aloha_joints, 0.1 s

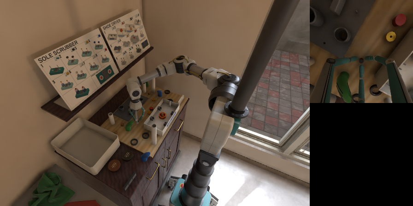R joints 78 38 -96 85 -99 76 49, 543 -134 31, 0 0 -100, -100 0 0, 27, tips 0 -20 200, 17 10 199, -17 10 200. Torso joints 496. Base. Camera 44 551 1019, 33 -64 -69, -89 -46 0
[1.362, 0.655, -1.672, 1.475, -1.725, 1.326, 0.848, 0.15, 0.000, -0.020, 0.200, 0.017, 0.010, 0.199, -0.017, 0.010, 0.200, 0.496, 0.000, 0.000, 0.000]

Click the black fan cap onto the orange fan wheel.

[1.351, 0.651, -1.675, 1.467, -1.731, 1.316, 0.846, 0.15, 0.000, -0.020, 0.200, 0.018, 0.010, 0.200, -0.017, 0.010, 0.200, 0.496, 0.000, 0.000, 0.000]
